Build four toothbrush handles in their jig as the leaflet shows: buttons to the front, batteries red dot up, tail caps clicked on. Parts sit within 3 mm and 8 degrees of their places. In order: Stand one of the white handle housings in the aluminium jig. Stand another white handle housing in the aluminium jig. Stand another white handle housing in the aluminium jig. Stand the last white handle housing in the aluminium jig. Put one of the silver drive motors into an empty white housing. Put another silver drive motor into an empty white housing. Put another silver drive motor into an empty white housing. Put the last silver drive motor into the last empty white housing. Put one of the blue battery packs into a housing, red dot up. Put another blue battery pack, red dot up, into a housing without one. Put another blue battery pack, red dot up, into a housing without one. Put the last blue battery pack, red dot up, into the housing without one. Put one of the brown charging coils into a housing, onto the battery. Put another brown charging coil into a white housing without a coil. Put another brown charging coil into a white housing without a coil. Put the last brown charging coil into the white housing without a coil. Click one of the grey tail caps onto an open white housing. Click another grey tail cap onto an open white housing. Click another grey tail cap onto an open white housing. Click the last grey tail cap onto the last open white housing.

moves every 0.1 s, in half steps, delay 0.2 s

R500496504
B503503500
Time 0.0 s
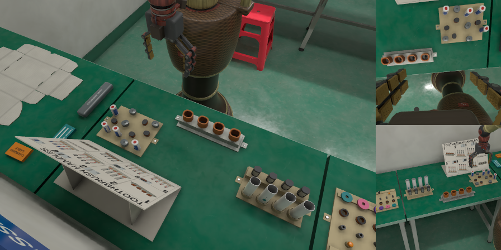C556 R486624395500600500413500550132e506491476

B511511500
B520521500
B527527500
B528528501
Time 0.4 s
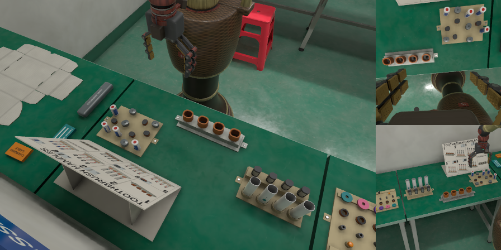C556 R487624393500600499413500550132e506491474

R502498500 B524524501
B515515500
hold
hold
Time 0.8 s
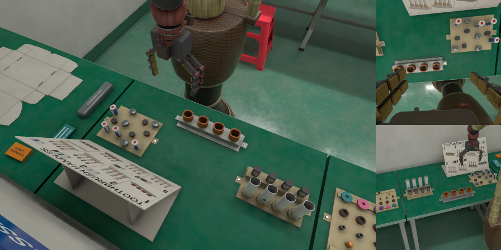C556 R492625376500600501413499550132e510491459

hold
hold
hold
hold
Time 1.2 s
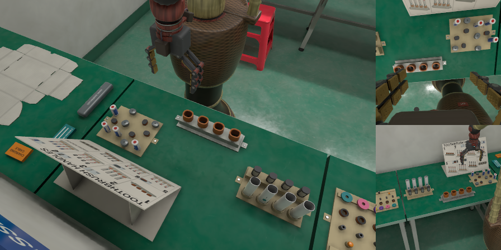C556 R491624378500600499413500550132e511491459

hold
hold
hold
hold
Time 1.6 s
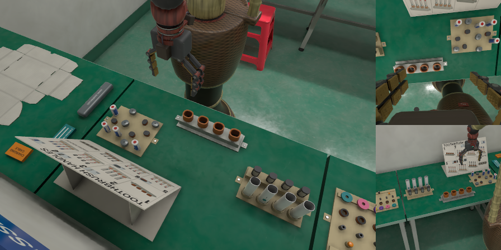C556 R491624376500600500413500550132e511491458

R502488500500500500460
R506478496500502500460
R520468480500506500460
R537468463500514500500
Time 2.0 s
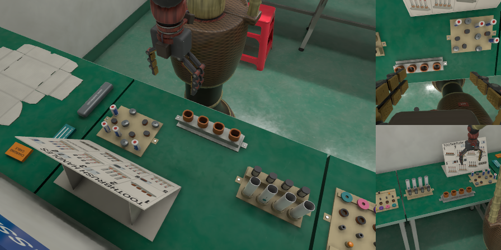C556 R492623376500600500413500550132e511491458

R557478441500530500460
R571494427500546500460
R577506419500554500460
R579514419498558498460
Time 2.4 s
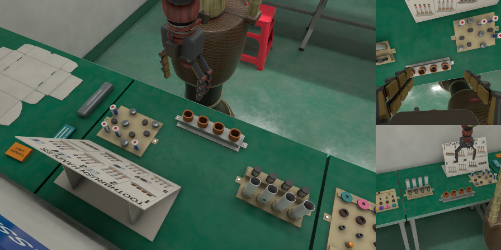C556 R500618367499600500422499563110e513491455

R577518421498560498460
R577520421498562498460
R577522421498562500468
R577524421498560500500
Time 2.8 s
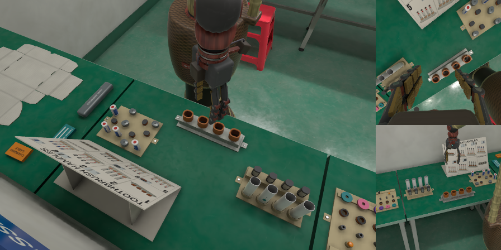C556 R517622350499600501454499589073e518497441

R577526419498560500500
R577526419496562498500
R575532423496562498500
R573536425496560498500
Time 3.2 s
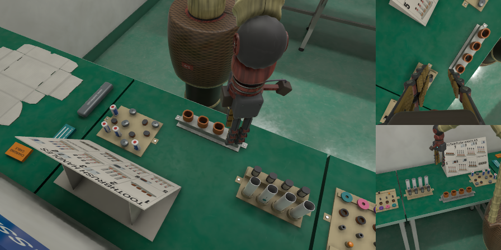C556 R535628331499600501502499600045e527510423

R567546431498552500500
R559552437498544500500
R541556457498528498500
R524550476496514498500
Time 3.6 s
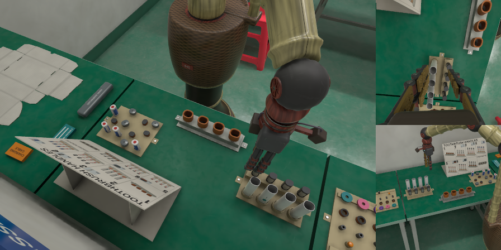C556 R548636317499600501535499594045e533520413

R508536494
R500522502
R498510504
hold
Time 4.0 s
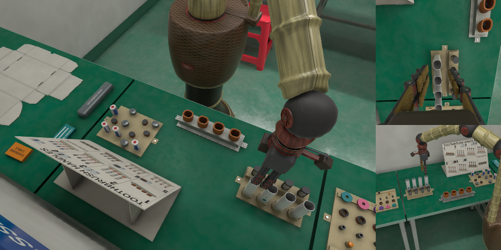C556 R553646312500600501544499590045e536530406

hold
R498496502500502500500
hold
hold
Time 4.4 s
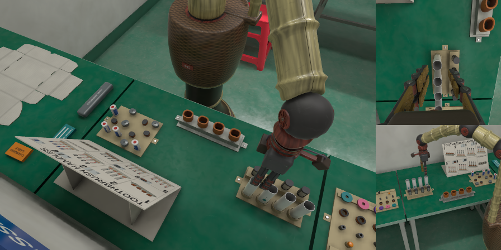C556 R553647312500600500544500590045e536531406

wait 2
R500494504
R498492506
R498492506
hold
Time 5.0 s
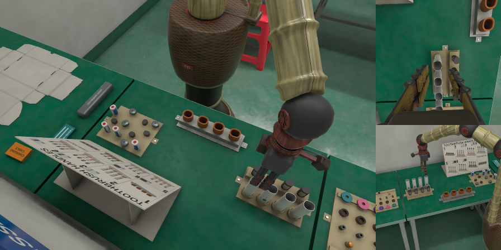C556 R553647312500600500545500589045e536531406

hold
hold
R496502504
R494510504
R492526504
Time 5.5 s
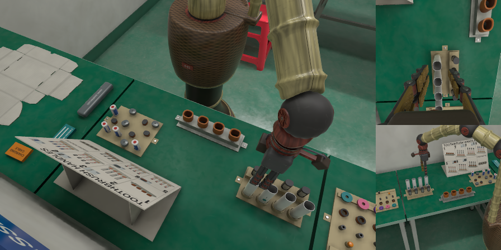C556 R552647312500600500545500589045e536530406

R494538502
R496550502
R498552504
R498546504
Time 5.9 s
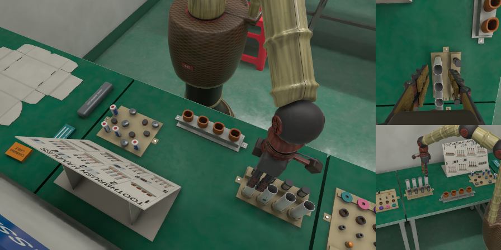C556 R551653312500600500545500589045e536533404

R498534504
R500520504
R500510504
hold
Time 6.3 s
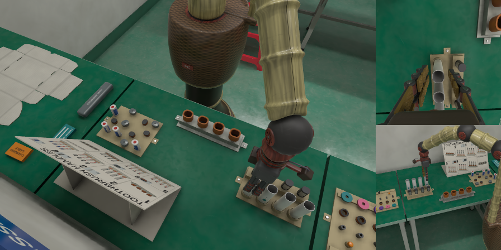C556 R551663312500600501545499589045e536538402

hold
R500496502498500500468
hold
hold
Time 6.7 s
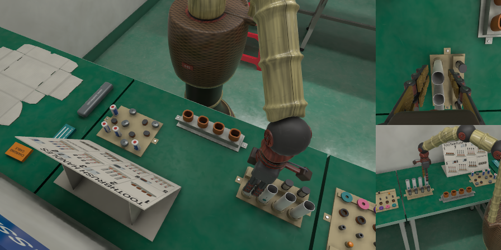C556 R551664312500600500545500589045e536539401

hold
hold
hold
hold
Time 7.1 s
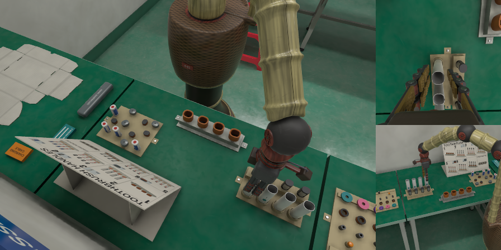C556 R551664312500600500545500589037e536539401

hold
hold
hold
hold
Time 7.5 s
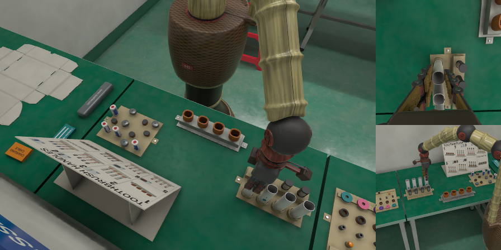C556 R551664312500600500545500589025e536539401

hold
R498486504
R498472504
R498452504
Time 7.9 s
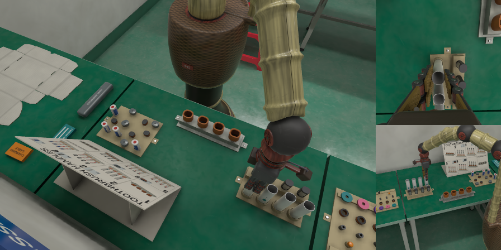C556 R551664312500600500545500589024e536539401

R496436508
R484430526
R469432546
R451442571502500500500
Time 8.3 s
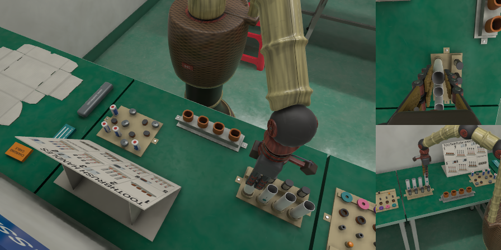C556 R550655313500600499545501589024e536534404

R441450585
R435462593
R435468595
R435474597
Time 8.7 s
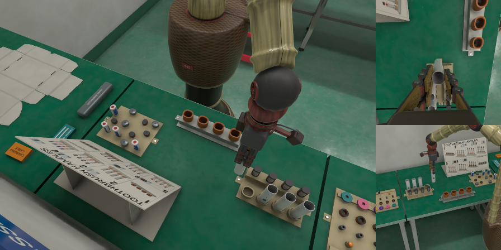C556 R540644327500600499545501590024e530519415

R435476597
R433478597
R433480597504500500500
R433482599
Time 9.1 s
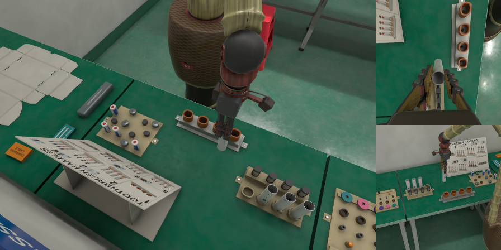C556 R527639346500600499545501590024e524507429

R433484597
R433488597
R435494597
R437504593
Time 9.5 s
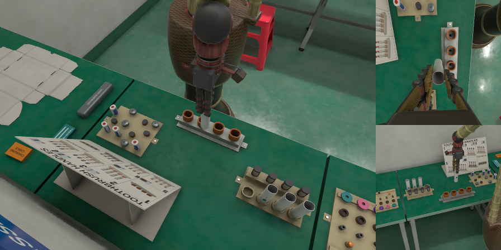C556 R514636366501600500545500590024e518498443

R443514583
R459528561
R473538538
R488536518
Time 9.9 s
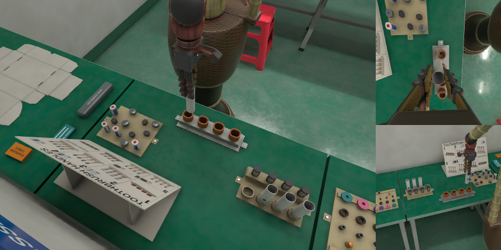C556 R501638383501600500545500589024e514494454

R496524508
hold
R500500506
R498496504
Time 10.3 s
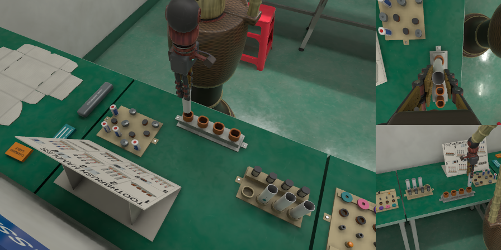C556 R499645386500600501544499590024e512496452

hold
hold
hold
R500498502
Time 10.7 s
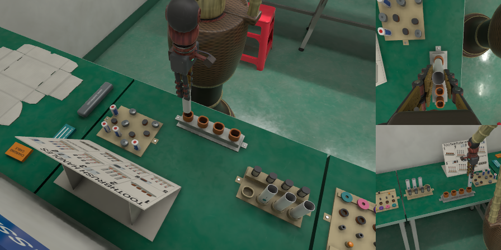C556 R499645386500600501545499590024e512496452

R500498502
R500498502
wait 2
R500500502
R502504504
R502506504
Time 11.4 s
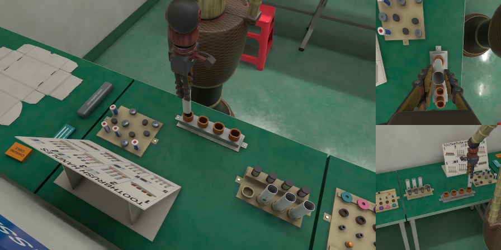C556 R499645386500600501545499590024e512496452

R502508504
R502508504
R502508504
R502506504
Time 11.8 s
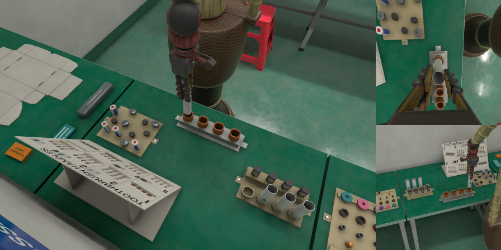C556 R500647386500600501545499590024e512497451

R502508504
R500508504
R500508502
R498508502
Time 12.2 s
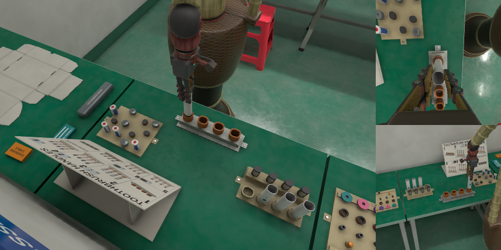C556 R500650387500600501545499590024e512498450

R500508504
R500508504
R500506504498500500500
R498508502
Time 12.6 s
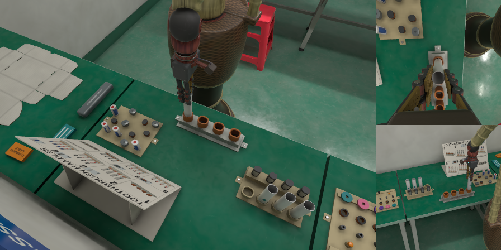C556 R500652387500600501545499590024e511499448

R498506502
R500508502
R500506502
R500508502
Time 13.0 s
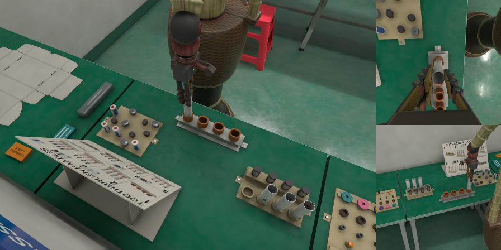C556 R500654387500600500545499590024e511500447

R498506502
R500508502
R500508502
R500506502500500500514
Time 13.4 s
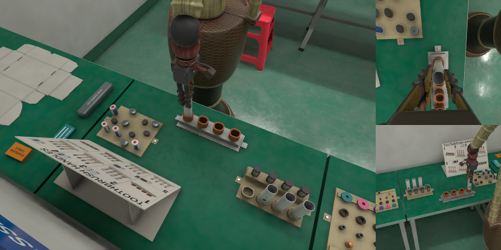C556 R500656387500600501544499590024e511501445

hold
hold
hold
hold
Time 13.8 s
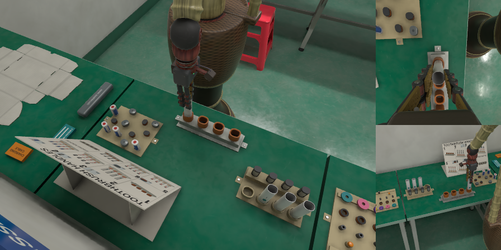C556 R500658386500600501545499590024e511502444

hold
hold
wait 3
R500488504
R500474504
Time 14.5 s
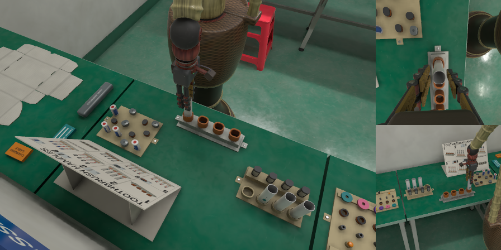C556 R500658386500600501545499590038e511502444

R500454502
R502440498
R512436482
R529444464
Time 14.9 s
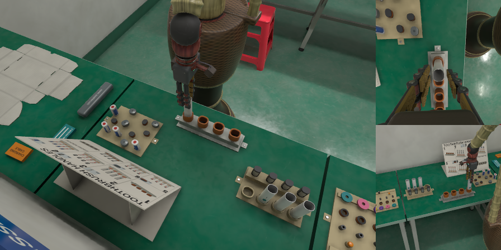C556 R500654387500600501545499590038e511500447

R547456439
R561468421
R567480413
R569486411
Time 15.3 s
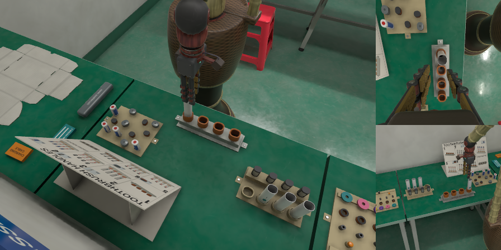C556 R506642380500600501544500590038e514496450

R569492413
R569494413
R569498413
R569498411
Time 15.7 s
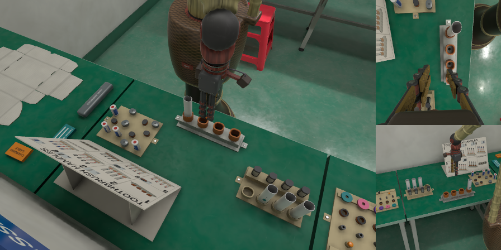C556 R520640361499600501544499590038e520501439

R569500411
R571500411
R569500411
R569502411
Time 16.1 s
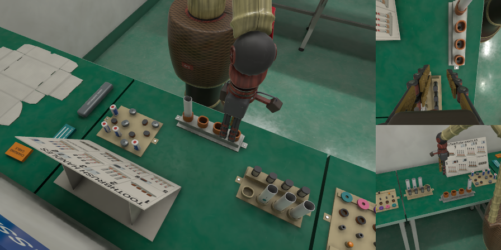C556 R535640342500600502544499590038e527509426

R569508411
R569514413
R565524419
R555532429
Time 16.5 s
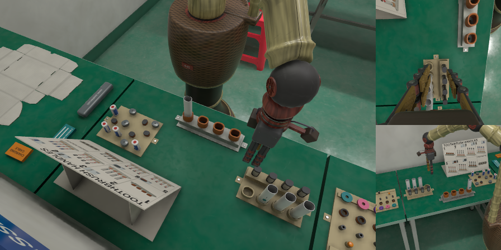C556 R549641323500600502545499590038e534521413

R539542451
R522544472
R506536492
R500522500
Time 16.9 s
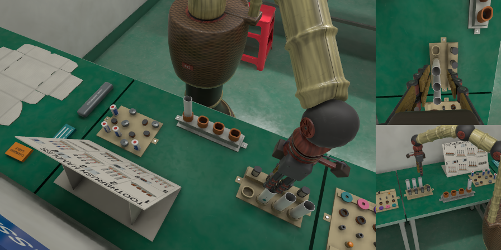C556 R562649307500600502545498590038e541539401

R498508504
hold
R498498504498500500500
hold
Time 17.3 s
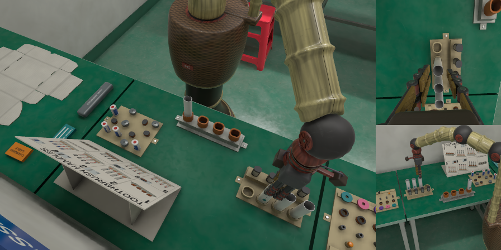C556 R563654306500600501545499590038e542541400

hold
hold
hold
R500494504
R500492504
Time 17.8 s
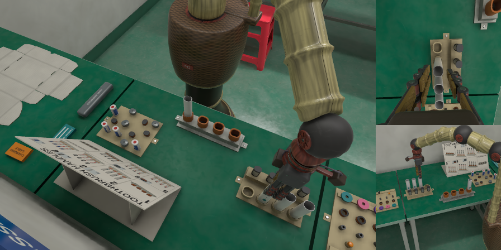C556 R563654307500600500545500590038e541540400

hold
R498494504
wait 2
R498502502
R498510502498502500500
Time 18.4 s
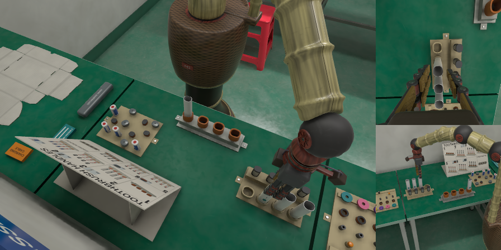C556 R562654307500600500545500590038e541540401

R498524502
R500534504
R500536504
R500530504
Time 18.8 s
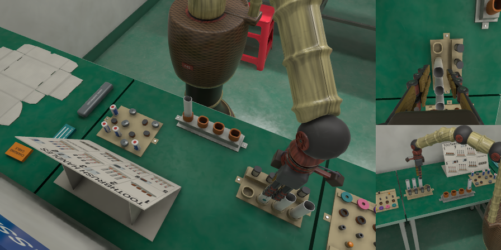C556 R562657306500600500545500589038e541541400

R498518504
R498510504
hold
hold
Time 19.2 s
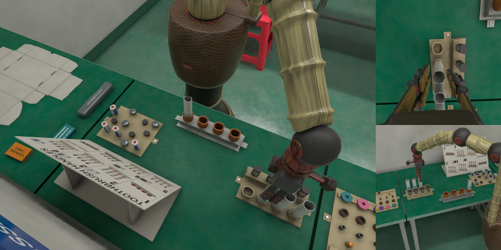C556 R562664306500600500545500589038e542545399

R500496504500500500474
hold
hold
hold
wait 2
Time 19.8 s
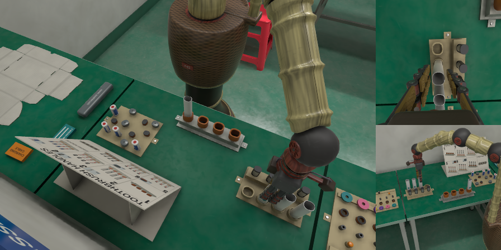C556 R562664306500600500545500589038e542546398

hold
hold
hold
hold
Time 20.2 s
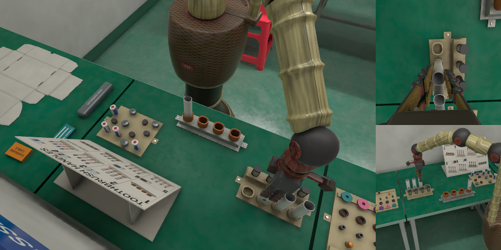C556 R562664306500600500545500589025e542546398

hold
hold
R500486504
R500474504
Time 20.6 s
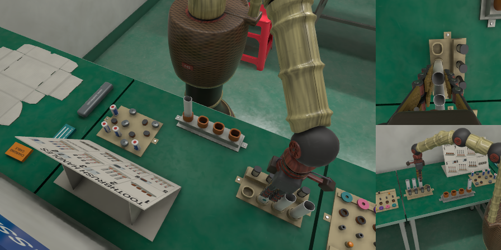C556 R562664306500600500545500589024e542546398

R498452502
R496434506500498500500
R488420520500484500500
R477422538500468500500
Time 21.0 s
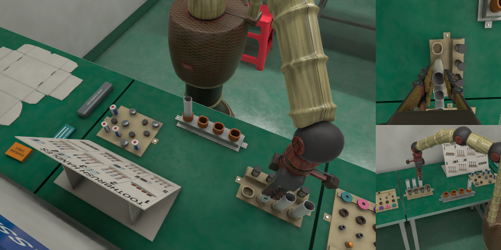C556 R562659306500600500545500589024e542543399

R465432554500442500500
R459446563502420500500
R455458569502408500500
R455468571502406500500
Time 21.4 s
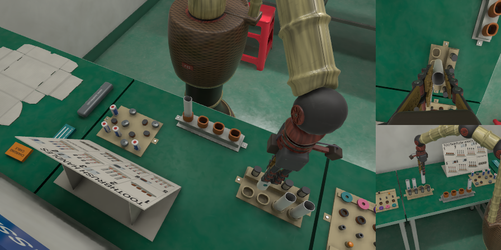C556 R557645314500600499517501599024e539530407

R453474573502406502500
R453478575502404502500
R453480575502404500500
R453484577502404500500
